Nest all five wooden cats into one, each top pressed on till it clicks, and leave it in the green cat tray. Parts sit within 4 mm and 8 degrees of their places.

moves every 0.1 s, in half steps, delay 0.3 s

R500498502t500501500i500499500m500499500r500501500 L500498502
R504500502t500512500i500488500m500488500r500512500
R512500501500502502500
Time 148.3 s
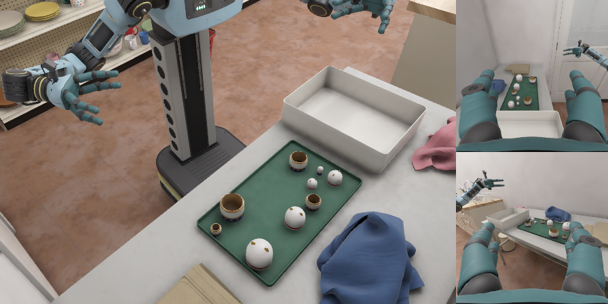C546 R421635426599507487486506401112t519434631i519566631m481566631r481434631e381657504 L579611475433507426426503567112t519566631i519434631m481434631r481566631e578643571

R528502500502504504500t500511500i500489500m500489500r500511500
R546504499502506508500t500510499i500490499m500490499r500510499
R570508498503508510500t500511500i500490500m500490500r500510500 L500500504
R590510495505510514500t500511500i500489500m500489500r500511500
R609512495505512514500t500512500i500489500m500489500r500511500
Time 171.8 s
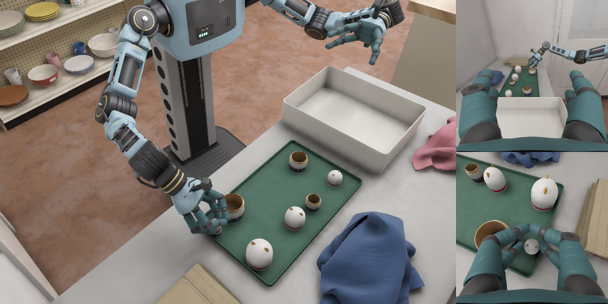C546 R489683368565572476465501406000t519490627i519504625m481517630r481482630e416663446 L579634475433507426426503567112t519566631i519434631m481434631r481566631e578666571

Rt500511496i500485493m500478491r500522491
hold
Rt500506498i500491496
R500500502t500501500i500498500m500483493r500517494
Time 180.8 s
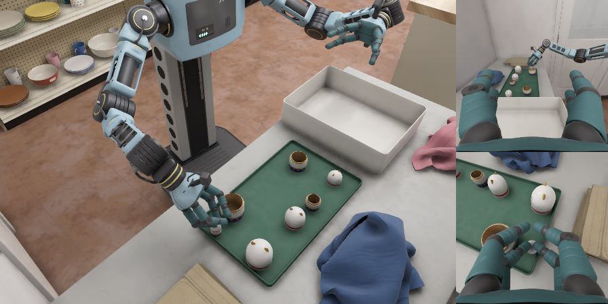C546 R489679368565572476465500406003t519490631i519509631m481509631r481491631e415661445 L579634475433507426426503567112t519566631i519434631m481434631r481566631e578666571

R498500500500500500500
hold
hold
R500500500
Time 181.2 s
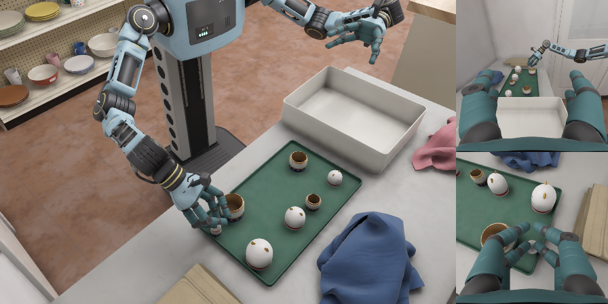C546 R489680368565571475465500406003t519490631i519509631m481511631r481490631e415661445 L579634475433507426426503567112t519566631i519434631m481434631r481566631e578666571

Rm500497499
hold
R500500502500498502500t500493500i500508500m500505499r500494499
R500492502t500484500i500517500m500517499r500483499
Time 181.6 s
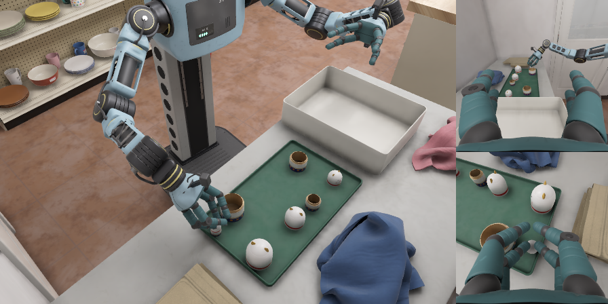C546 R489679368566571475465500406003t519490631i519509631m481511631r481489631e415661445 L579634475433507426426503567112t519566631i519434631m481434631r481566631e578666571

R500482502502494504500m500519499r500481499
R500472504502490506500m500514500r500486500
R502468504502488508500m500505500r500496500
R502478504502488508500m500500501
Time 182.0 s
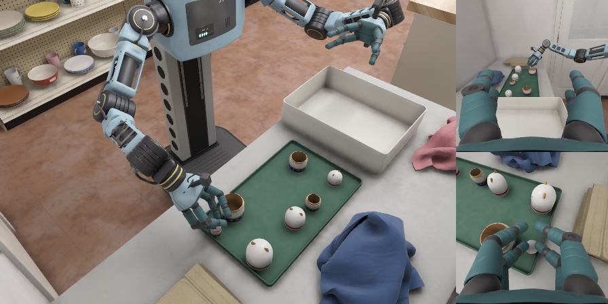C546 R489679368565572476465500406015t519484631i519515631m481515631r481484631e416661445 L579634475433507426426503567112t519566631i519434631m481434631r481566631e578666571

R502490502502490506500r500502500
hold
Rm500499500
hold
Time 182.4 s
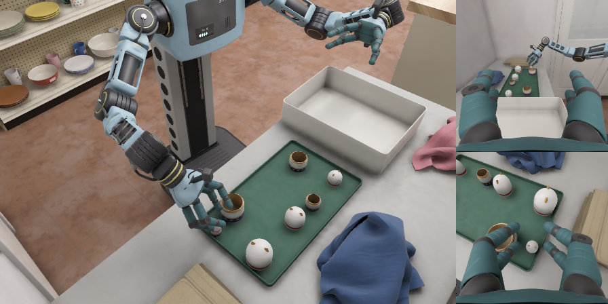C546 R489675368564575480471500404035t519474631i519526631m481527631r481473631e418657443 L579634475433507426426503567112t519566631i519434631m481434631r481566631e578666571

hold
R498500504500504500500
R498506504500508500500
R498518502500512500500
R498528502498512500500
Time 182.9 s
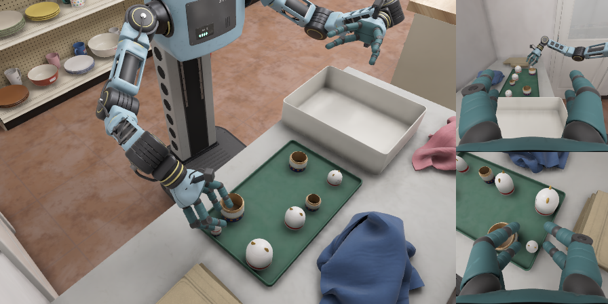C546 R489675368563576482473500404036t519474631i519526631m481526631r481474631e419656442 L579634475433507426426503567112t519566631i519434631m481434631r481566631e578666571

R498536502
R498536502
R500530502500502500500
R500522502
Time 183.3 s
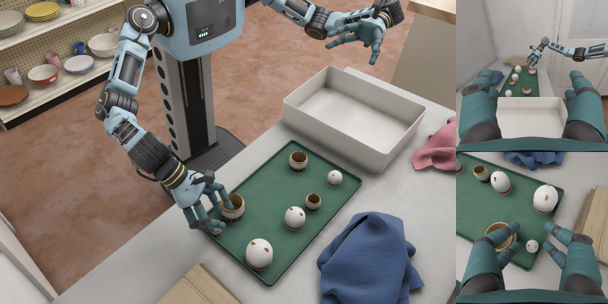C546 R489678368562576478468500405036t519474631i519526631m481526631r481474631e418659444 L579634475433507426426503567112t519566631i519434631m481434631r481566631e578666571

hold
hold
hold
hold
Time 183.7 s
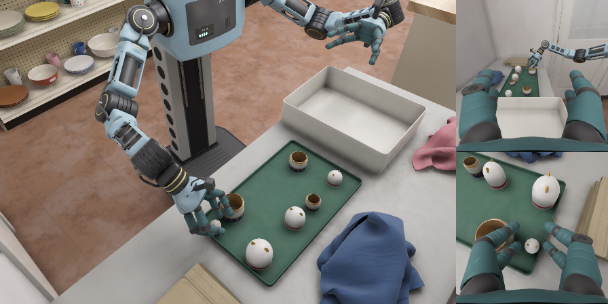C546 R489684368561576478466500406036t519474631i519526631m481526631r481474631e417661444 L579634475433507426426503567112t519566631i519434631m481434631r481566631e578666571

Rt500506500i500495500m500495500r500504500
hold
Ri500495500m500495500r500504500
Rt500504500i500495500m500495500r500504500
Rm500496500r500504500
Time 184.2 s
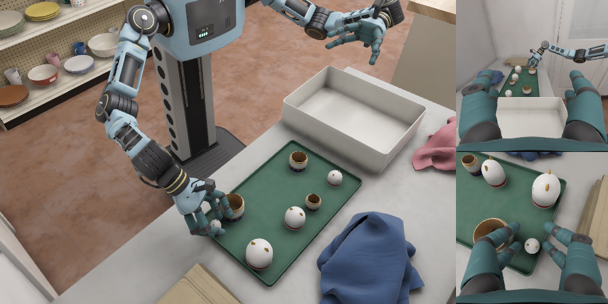C546 R489684368561576478466500406031t519477631i519524631m481524631r481475631e417661444 L579634475433507426426503567112t519566631i519434631m481434631r481566631e578666571

Rr500504500
Rt500504499i500495499m500494499r500505499
Rt500501500i500499500m500498500r500503500
R500494502
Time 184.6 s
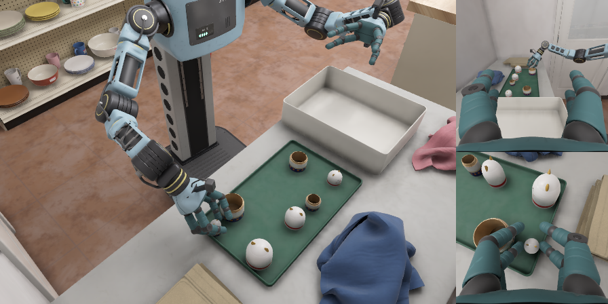C546 R489684368561576478466500406021t519482631i519519631m481519631r481480631e417661444 L579634475433507426426503567112t519566631i519434631m481434631r481566631e578666571

R498486502r500503500
R500470504t500499500m500498499
R500448504500502500500r500504500
R512430507500510500500m500497499
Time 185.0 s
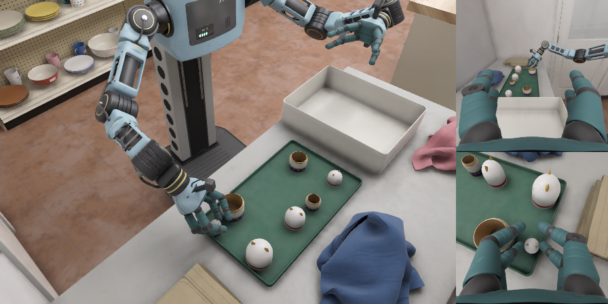C546 R489684368561576478466500406018t519483631i519517631m481519632r481480631e417661444 L579634475433507426426503567112t519566631i519434631m481434631r481566631e578666571

R531416512500524500500
R561418520500534500500m500496499r500504499
R590432530500540498500
R612454535500540498500r500505498
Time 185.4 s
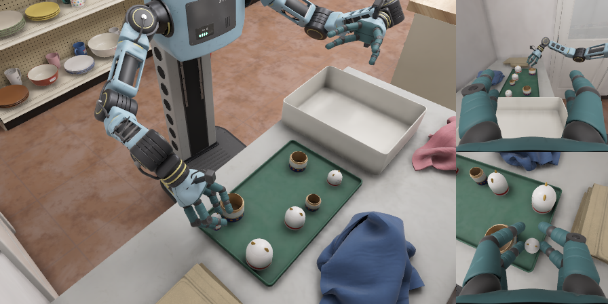C546 R491674368560576475461500408019t519482631i519517631m481520631r481481632e418658443 L579634475433507426426503567112t519566631i519434631m481434631r481566631e578666571

R624474540498538498500m500495498
R630488540498534500500
R630500542498532500500
R630508542500532500500
